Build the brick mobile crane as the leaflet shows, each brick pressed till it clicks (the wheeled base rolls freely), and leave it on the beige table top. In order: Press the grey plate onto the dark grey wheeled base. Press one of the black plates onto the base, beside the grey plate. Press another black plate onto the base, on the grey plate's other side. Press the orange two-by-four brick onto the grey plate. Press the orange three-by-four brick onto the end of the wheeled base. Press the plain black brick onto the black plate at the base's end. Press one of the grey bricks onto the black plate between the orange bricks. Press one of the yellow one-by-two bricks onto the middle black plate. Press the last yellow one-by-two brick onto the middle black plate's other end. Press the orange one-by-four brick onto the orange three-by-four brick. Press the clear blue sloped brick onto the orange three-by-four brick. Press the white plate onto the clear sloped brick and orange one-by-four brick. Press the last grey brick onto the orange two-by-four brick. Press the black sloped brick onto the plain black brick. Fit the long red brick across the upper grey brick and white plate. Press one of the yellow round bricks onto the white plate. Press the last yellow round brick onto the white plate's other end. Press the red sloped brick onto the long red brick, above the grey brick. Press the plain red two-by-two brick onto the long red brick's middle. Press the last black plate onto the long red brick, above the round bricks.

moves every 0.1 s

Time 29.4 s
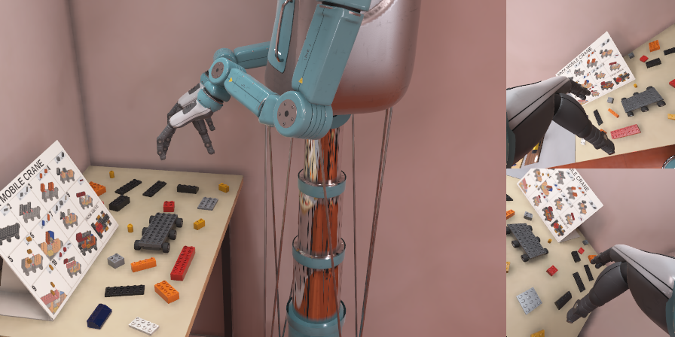C527 R453689685500600500401500488096t515488623i521606624m504606625e546623698 L458670603500600500599500513096t515512623i521394624m504394625e524623545

hold
R503501499
R513503498502497498500
R531507495505494495500e519495497
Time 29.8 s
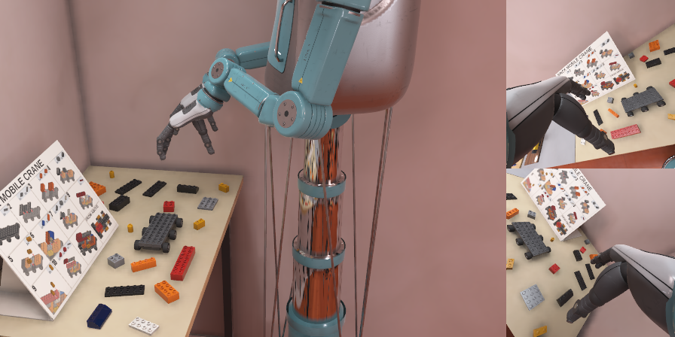C527 R455690685501600501401501486096t515488623i521606624m504606625e548623698 L458670603500600500599500513096t515512623i521394624m504394625e524623545

R550510492508490492500e531492494
R566509490510487489500e541487492
R575505491511486488500e546481493
R577500492511485487500e548477492
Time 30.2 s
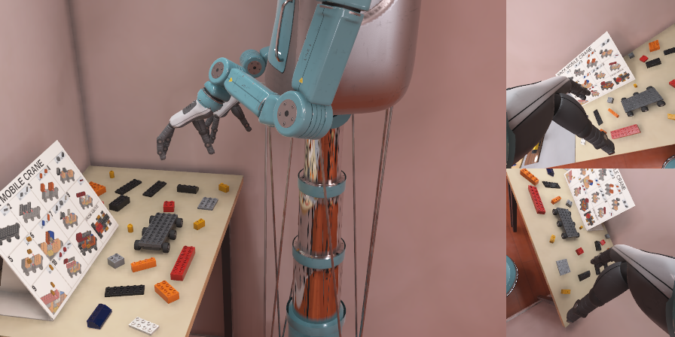C527 R481693683512598516406517471096t515488623i521606624m504606625e564617696 L458670603500600500599500513096t515512623i521394624m504394625e524623545

R573496494510486487500e544475492
R563492496508488488500e537475493
R549491498506490491500e528478495
R531493499504493494500e518485496
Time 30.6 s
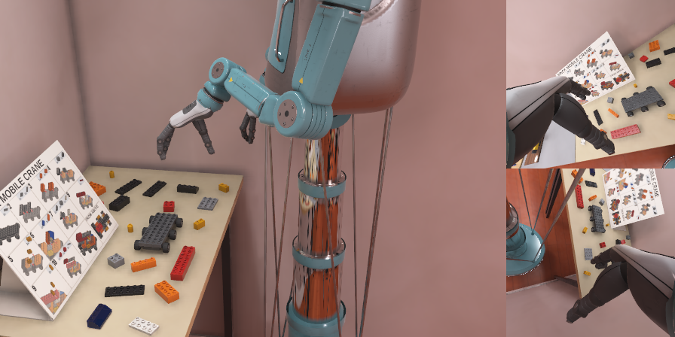C527 R510690683523592532417536457096t515488623i521606624m504606625e580607694 L458670603500600500599500513096t515512623i521394624m504394625e524623545

R514497500e507493498
Re501499500
hold
R500500500
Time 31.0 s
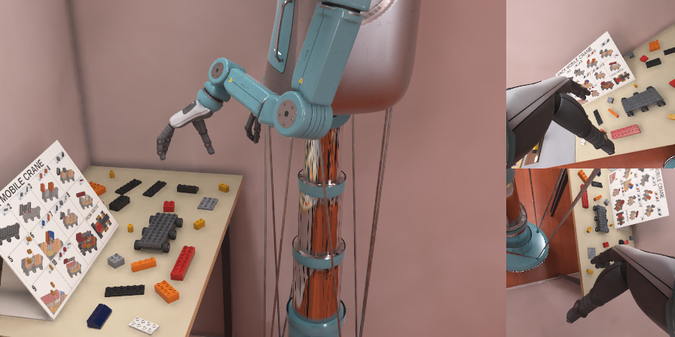C527 R511689683524591534418538457096t515488623i521606624m504606625e582605694 L458670603500600500599500513096t515512623i521394624m504394625e524624545

hold
hold
Li499500500m500510500
Li497500500m500534493
Li495500500m501555471
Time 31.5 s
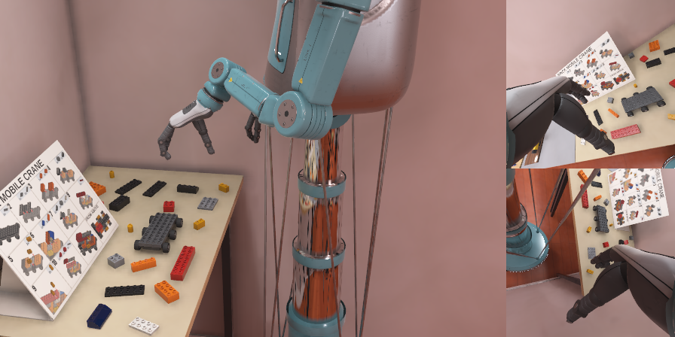C527 R512689683524591534418538457096t515488623i521606624m504606625e582605694 L458670603500600500599500513092t515512623i519394624m504416623e524624545

Li495500500m502550457
Lm502528461
hold
Lm500503492
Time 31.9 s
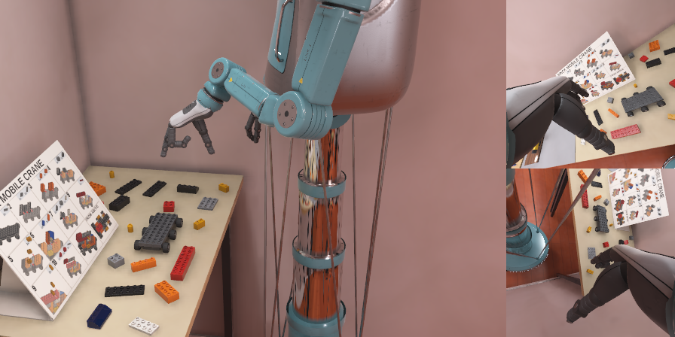C527 R512689683524591534418537457096t515488623i521606624m504606625e582605694 L458670603500600500599500513072t515512623i515395624m506456579e524624545

Lm500501494
hold
hold
L500499500500501500500i500502501
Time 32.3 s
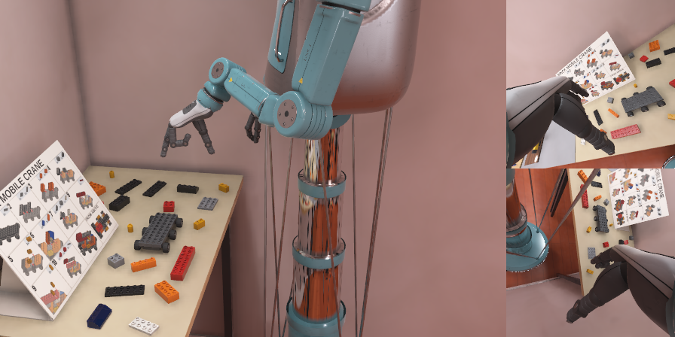C527 R512689683524591534418537457096t515488623i521606624m504606625e582605694 L458670603500600500599500513072t515512623i515395624m506457574e524624545

L500495500500507500500t500494502i500511502
L500489500500514500500t500489501i500517499
L500483500500521500500t500489501
L500480499500525500500t500489500i500510491
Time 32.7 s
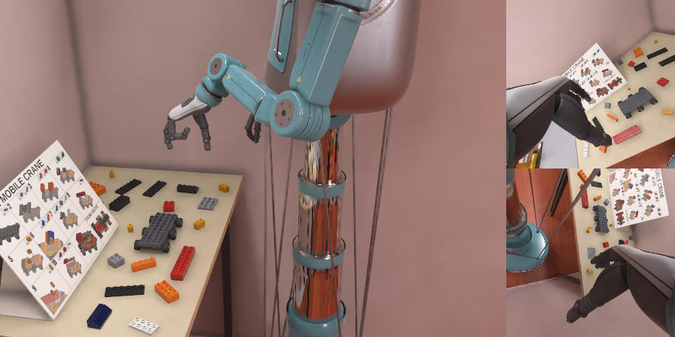C527 R512689683524591534418537457096t515488623i521606624m504606625e582605694 L458664603499600500599500490052t515501625i515412623m506457574e522622540

L499481499500523500500t500491496
L500486500500517499500t500489490i500504493
L500493501500510499500t500490490i500501498
L500498500t500491499i500506499m500500499
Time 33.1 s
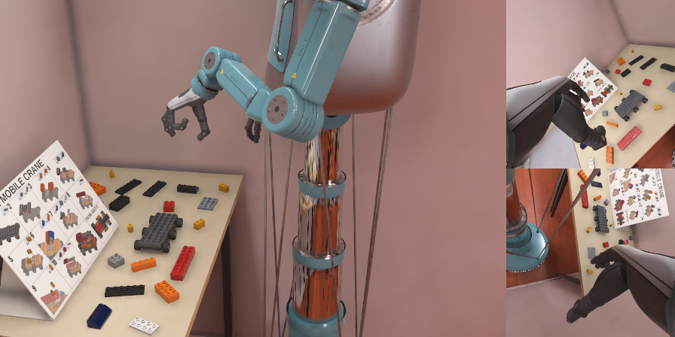C527 R512689683524591534418537457096t515488623i521606624m504606625e582605694 L458660603500600500595500469036t516488616i515417616m506457574e518618533

Lt500502502i500501497m501500500
Lt500500495i500501496
Lt500496496i500503500m500500499
Lt500485494i501512499m500500497
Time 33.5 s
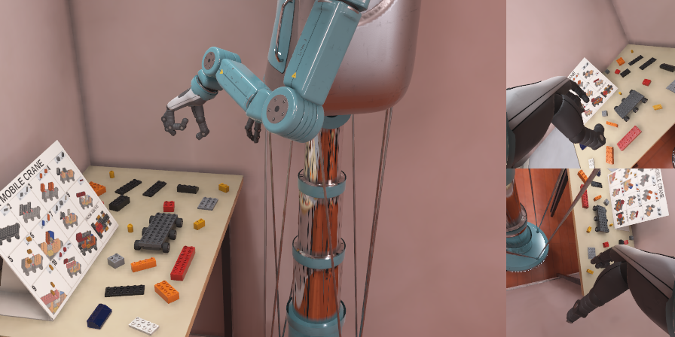C527 R512689683524591534418537457096t515488623i521606624m504606625e582605694 L458660603500600500595500469032t516485614i515421614m506457574e518618532

Lt500500498i500500499m499500500 B500500498
Lt500498499i500503497m500500499 B501500492
Lt499508498i499492499m500500502 B502500483
B502500473
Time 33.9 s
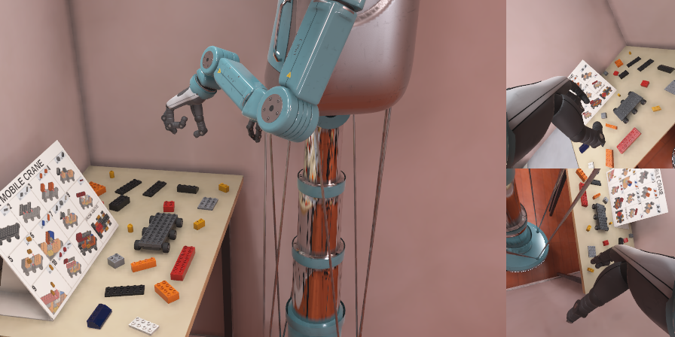C527 R513689684525591533417537460096t515488623i521606624m504606625e583605693 L457660606500600500594500466029t515484612i515422612m506457573e515618533

B503499464
B504499456
B505499448
B505500441
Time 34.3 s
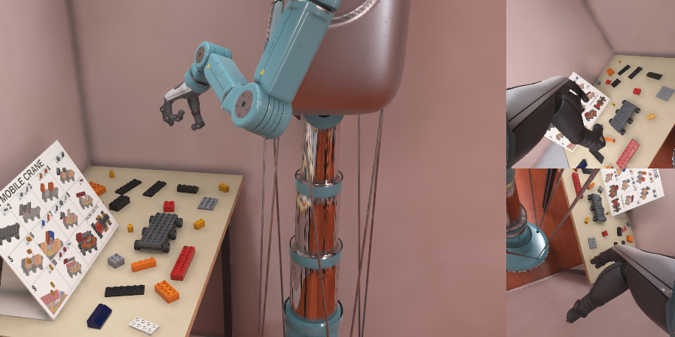C527 R521689688529591529412537472096t515488623i521606624m504606625e591605687 L454660619500600500588500453034t515487611i515419612m506457574e503618538

B506499436
B507499431
B507499426
B507499423
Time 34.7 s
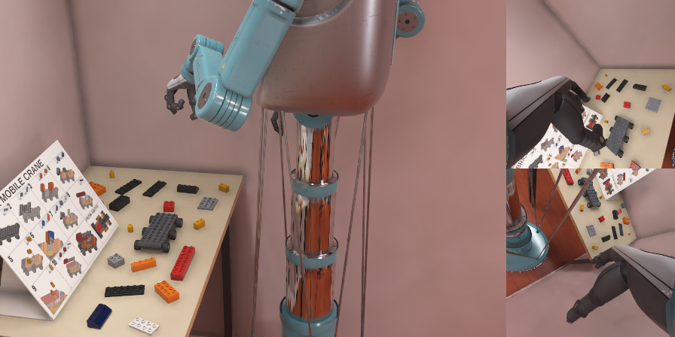C527 R534689691535591522408537491096t515488623i521606624m504606625e602605676 L453660638500600500576500435034t515487611i515419612m506457574e484618548

B507499421
B507499419
B507499419
B507498421
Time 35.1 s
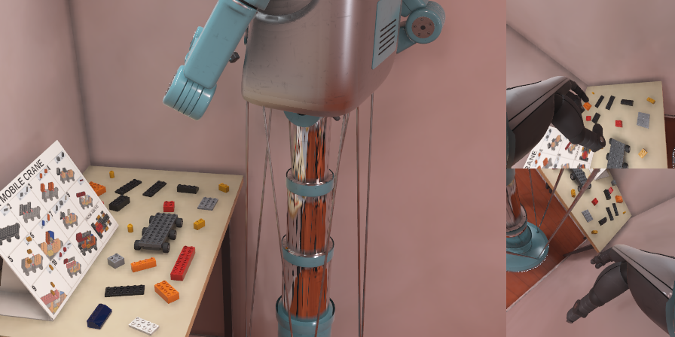C527 R549689691539591513408537514096t515488623i521606624m504606625e611605660 L458660660500600500558500418034t515487611i515419612m506457574e466618565

B507498423
B507499426
B507500430
B506499435
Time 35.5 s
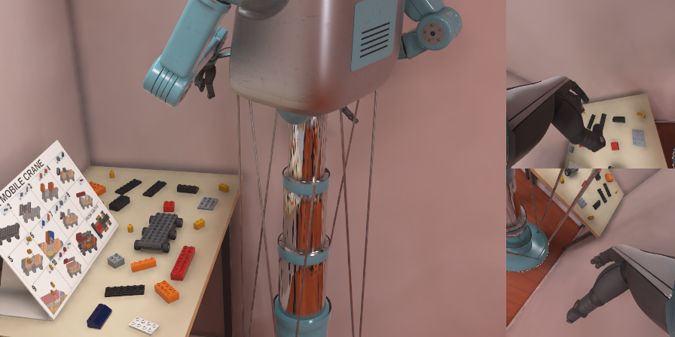C527 R562689689541591504414537534096t515488623i521606624m504606625e616605644 L466660678500600500538500408034t515487611i515419612m506457574e452618584

B505499441
B504499448
B504500456
B504500464
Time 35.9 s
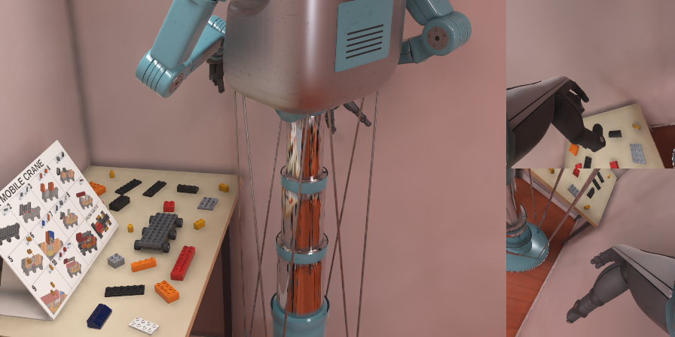C527 R571689685541591497420537547096t515488623i521606624m504606625e617605632 L474660689500600500524500403034t515487611i515419612m506457574e446618599

B503500472
B502499481
B501500491
hold
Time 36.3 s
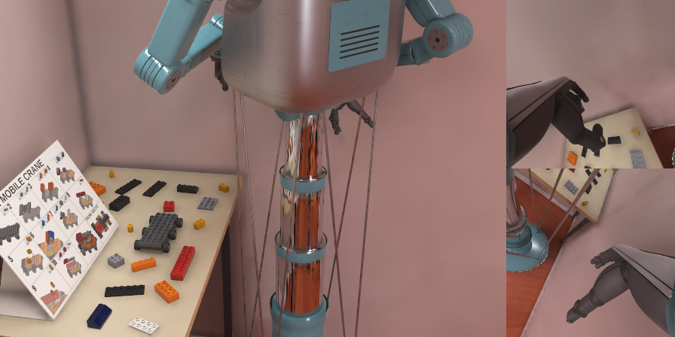C527 R573689684541591495422537551096t515488623i521606624m504606625e616605627 L477660692500600500519500402034t515487611i515419612m506457574e444618605

hold
hold
hold
hold
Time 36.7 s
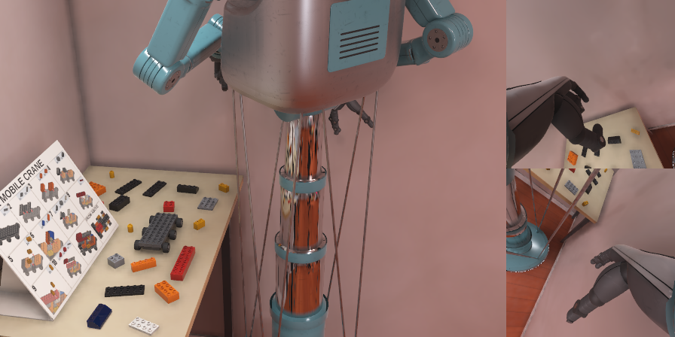C527 R573689684541591495422538551096t515488623i521606624m504606625e616605627 L477660692500600500519500402034t515487611i515419612m506457574e444618605

hold
R500503500 L500503500e503505498
R500507500e503507503 L500507500e506511497
R500512500e504512504 L500512500e508518496
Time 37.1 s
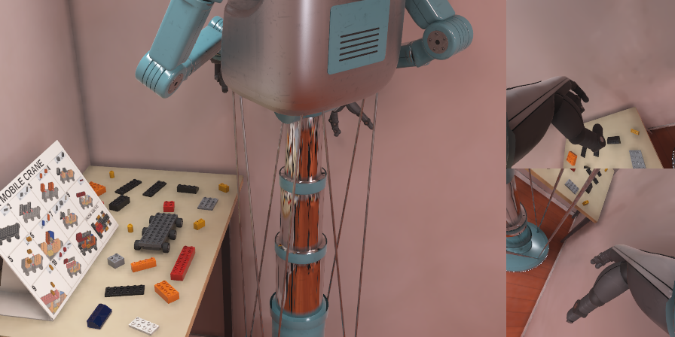C527 R573690684541591495422538551096t515488623i521606624m504606625e617607628 L477661692500600500519500402034t515487611i515419612m506457574e445620605

R500517500e504516503 L500517500e508522496
R500521500e503520503 L500521500e508525496
R500525500e502522504 L501526500e508526496
R500526500e502522504 L500526500e508526496
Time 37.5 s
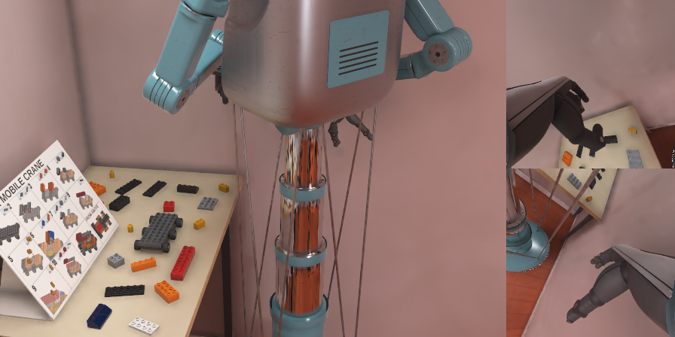C527 R573699684541591495422538551096t515488623i521606624m504606625e618614629 L477670692500600500519500402034t515487611i515419612m506457574e449630603

R500525500e502522503 L500525500e507525496
R500522500e502521502 L500522500e505524497
R500522500e501521502 L500522500e504524498
R500520500e502521501 L500520500e504524498
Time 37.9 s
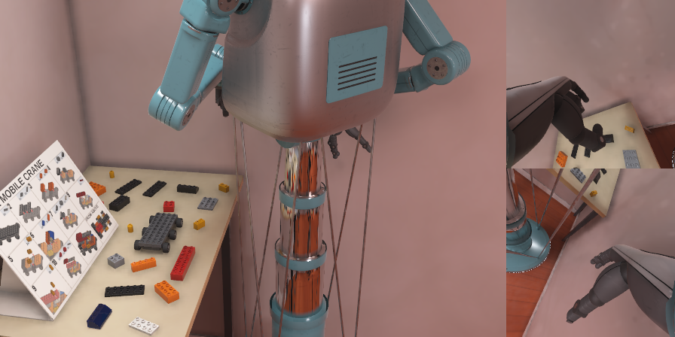C527 R573710684541591495422538550096t515488623i521606624m504606625e619623630 L477681692500600500519500402034t515487611i515419612m506457574e451640602

R500521500e502521501 L500521500e504524499
R500522500e501521502 L500522500e504524499
R500522500e501521502 L500522500e503523499
R500522500e501521502 L500522500e504523498
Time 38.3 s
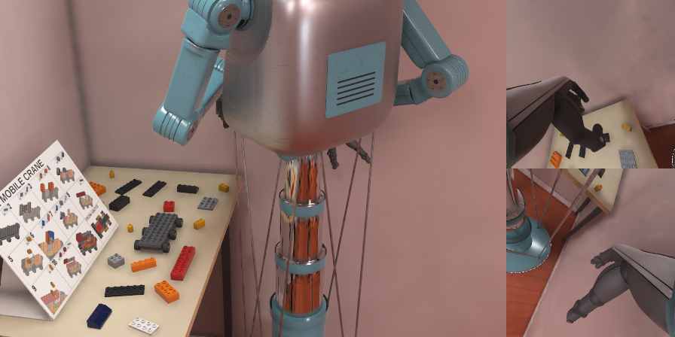C527 R573719684541591495422538551096t515488623i521606624m504606625e619632631 L477690692500600500519500402034t515487611i515419612m506457574e453650602

R500521500e501520501 L500521500e504523498
R500520500e501520501 L500520500e503523499
R500520500e501520501 L500520500e503523499
R500522500e501520502 L500522500e504523499
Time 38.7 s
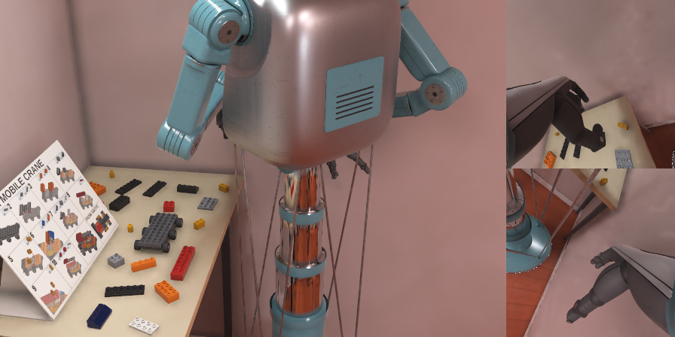C527 R573728684541591495422538551096t515488623i521606624m504606625e619641632 L477699692500600500519500402034t515487611i515419612m506457574e454659601

R500521500e501520502 L500521500e504523499
R500520500e501520502 L500521500e503523499
R500520500e501520502 L500521500e503523499
R500521500e501520502 L500522500e504523499
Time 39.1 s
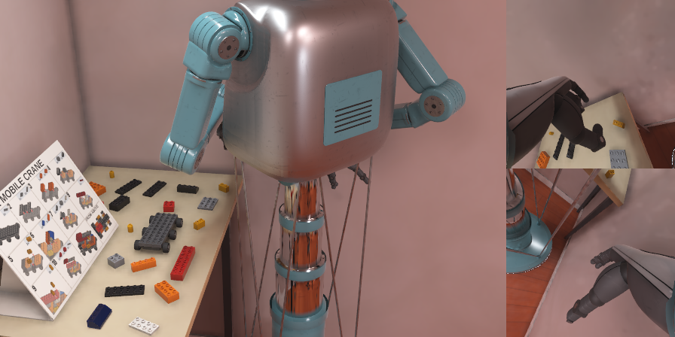C527 R573735684541591495422538551096t515488623i521606624m504606625e620649632 L477706692500600500519500402034t515487611i515419612m506457574e456669601

R500522500e501520502 L500521500e504523499
R500522500e501520502 L500521500e504524499
R500522500e501520502 L500521500e505524499
R500520500e501519502 L500521500e506524498
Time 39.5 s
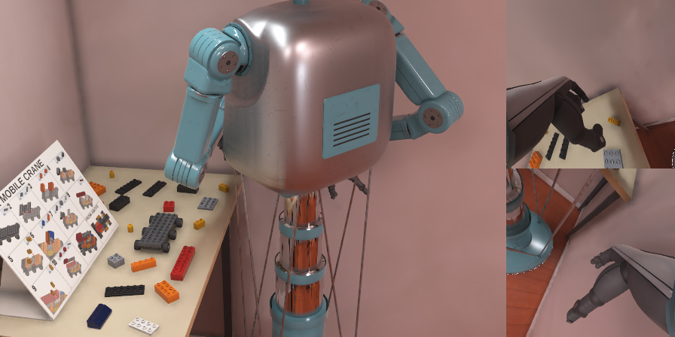C527 R573745684541591495422537551096t515488623i521606624m504606625e620657633 L477715692500600500519500402034t515487611i515419612m506457574e457679600

R500518500e502518502 L501518500e506523499
R500514500e503516501 L501514500e505523500
R500509500e503511501 L500509500e505516500
Re502504502 Le505507499
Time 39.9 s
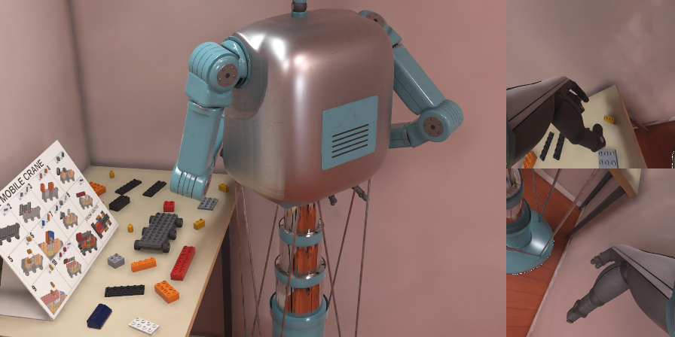C527 R573751684541591495422538551096t515488623i521606624m504606625e621664634 L477721692500600500519500402034t515487611i515419612m506457574e460688600

hold
hold
L500501500
hold
hold
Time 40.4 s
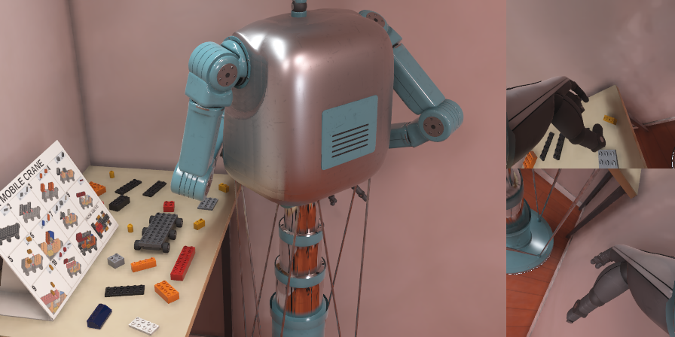C527 R573751684541591495422538551096t515488623i521606624m504606625e621664634 L477721692500600500519500402034t515487611i515419612m506457574e461688600

L497502498500508500500
L494504496500517500500
L491507493500527500500
L489510491500535500500
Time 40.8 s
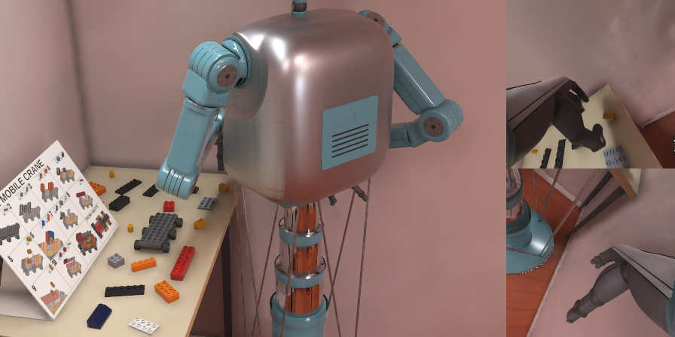C527 R573751684541591495422537551096t515488623i521606624m504606625e621664634 L475723690499600500491500400034t515487611i515419612m506457574e452685598

L487511490500539499500
L486510490500541499500
L486510490500541499500
L486510491500541499500
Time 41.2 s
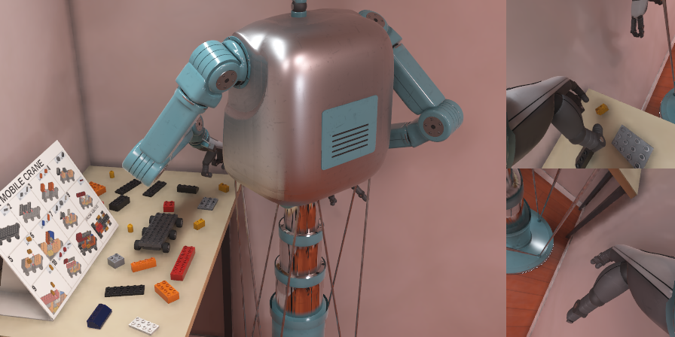C527 R573751684541591495422537551096t515488623i521606624m504606625e621664634 L470728685499600500437500422034t515487611i515419612m506457574e433676600

L487510491499541499500e481483521
L488509492499542499500e490488524
L491508493500542499500
L491508494500541499500
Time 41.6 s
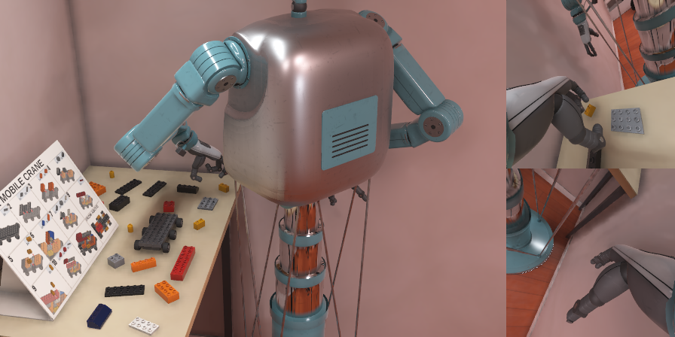C527 R573751684541591495422537551096t515488623i521606624m504606625e621664634 L465732682500600501404500470034t515487611i515419612m506457574e427670609

L491510493500539500500
L490512492500535500500
L492512494500528500500
L495510497499521500500
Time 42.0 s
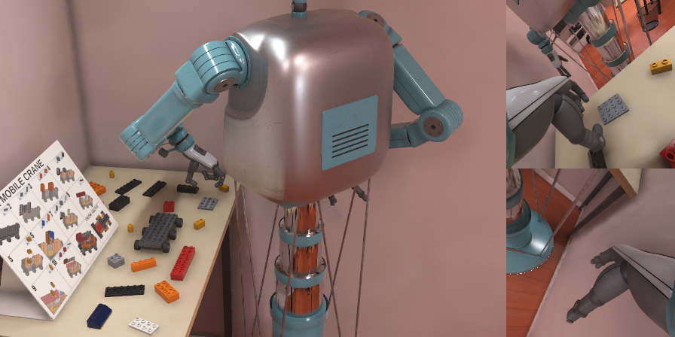C527 R573751684541591495422538551096t515488623i521606624m504606625e621664634 L462736679501600501401501512034t515487611i515419612m506457574e429668619

L498506499499512500500
L500502500500504501500
L500501500
hold
